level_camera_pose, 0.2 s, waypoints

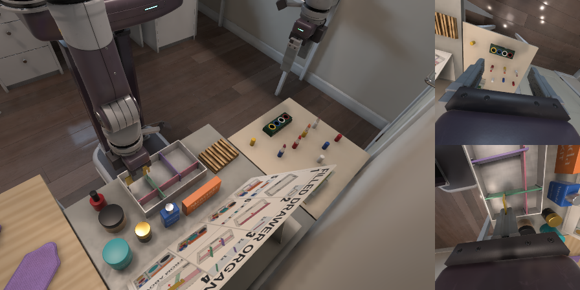R -140 561 323, 1 100 0, 68 -1 -73, 2. L 278 398 645, 1 100 0, 65 0 76, 94. Base. Camera 645, 9 79 61, 99 -12 0
R465640331501600500568499427002 L570599411501600500565500576094 B500500500

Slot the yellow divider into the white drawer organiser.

R464643331500600500567500426000
